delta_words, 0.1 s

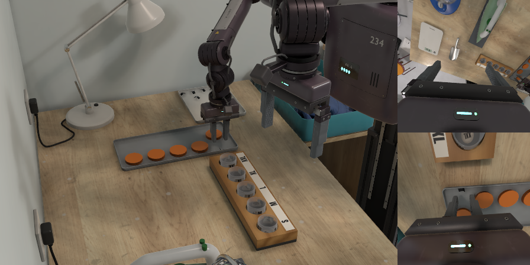R 54 923 1431, 0 100 0, -95 0 -32, 28. L 154 505 788, 0 100 0, -59 0 81, 110. Base. Camera 1774, -1 53 84, 100 1 0

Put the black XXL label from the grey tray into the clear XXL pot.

R right 1 near 6 ccw 1 close 12 L right 0
